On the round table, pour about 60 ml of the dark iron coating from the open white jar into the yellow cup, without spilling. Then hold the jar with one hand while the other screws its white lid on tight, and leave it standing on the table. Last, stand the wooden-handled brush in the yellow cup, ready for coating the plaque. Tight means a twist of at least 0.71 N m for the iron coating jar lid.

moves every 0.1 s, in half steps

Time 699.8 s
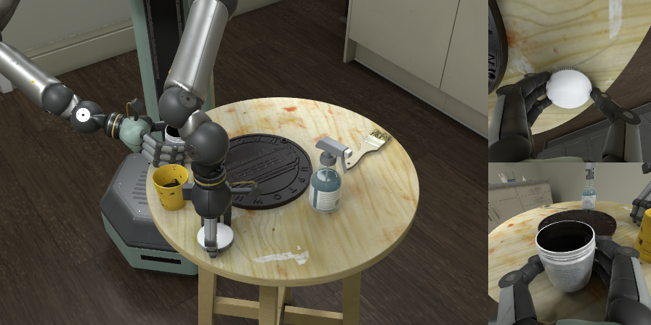C540 R459714519596521479479500402059t500459645i523533646m500536647r477537647e332675581 L479719453500600501495501400067t500542645i523463646m500457646r477465646e481630530

hold
R498500500
hold
hold
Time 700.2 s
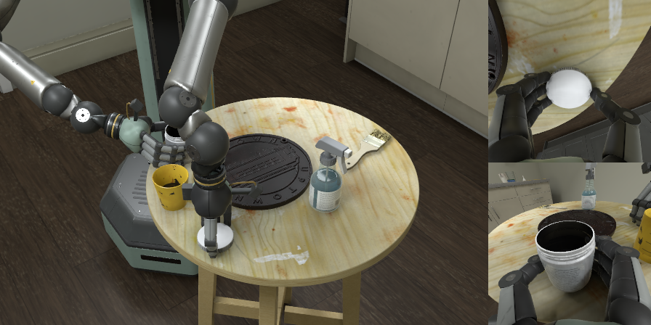C540 R459714519596521479479500402059t500459645i523533646m500536647r477537647e332675581 L479719453500600501495501400067t500542645i523463646m500457647r477465646e481630530

hold
hold
hold
hold
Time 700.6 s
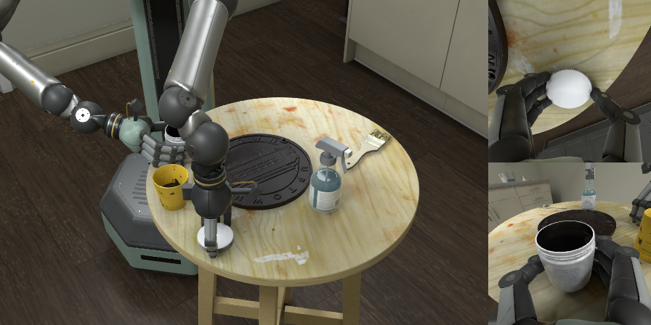C540 R459714519596521479479500402059t500459645i523533646m500536647r477537647e332675581 L479719453500600501495501400067t500542645i523463646m500457647r477465646e481630530

hold
L503484507498498500500e498498500
L504464511498490500500e511476496
L507436524498470500500e548438495
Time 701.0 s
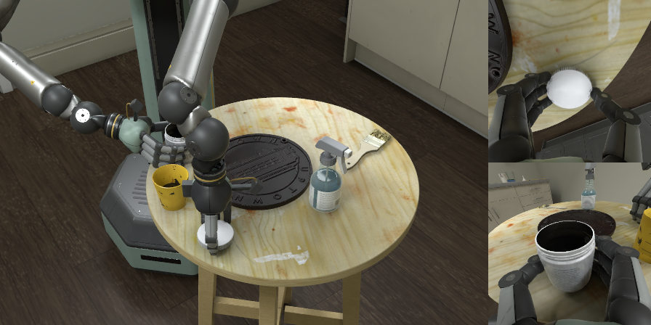C540 R459714519596521479479500402059t500459645i523533646m500536647r477537647e332675581 L479716453500600500498500400066t500542645i523464646m500458647r477466646e482627530

L507418541500450500500e582414501
L508412553500428500500i500515498m500525496r500512498e599422509
L508426563502410500500e593450516
L505442565502402500500e584470520
